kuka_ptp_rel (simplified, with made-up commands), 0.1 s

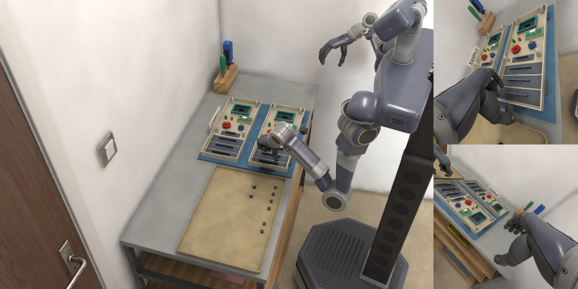R joints 89 47 -36 105 89 -108 -31, 353 -387 232, 11 22 -97, 84 50 21, 66, tips 14 6 125, 21 87 126, 4 87 125, -12 88 122, -28 89 109. L joints 47 10 -44 120 32 -96 -32, 398 148 79, 0 0 -100, -74 67 0, 26, tips 16 -18 107, 16 -75 108, 6 -43 74, -10 -40 66, -22 -39 60. Torso joints 590. Base. Camera -84 1281 1228, 41 -63 -66, -86 -51 -5

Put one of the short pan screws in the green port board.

R: GRIP(66.2)
L: PTP_REL {A1 3.45, A2 1.89, A3 1.21, A4 -2.27, A5 3.65, A6 -1.39, A7 -4.17}
L: GRIP(14.2)
L: SET_thumb({thumb_x 0.3, thumb_y -2.3, thumb_z -0.3})
L: SET_index({index_x -0.1, index_y 1.0, index_z -0.3})
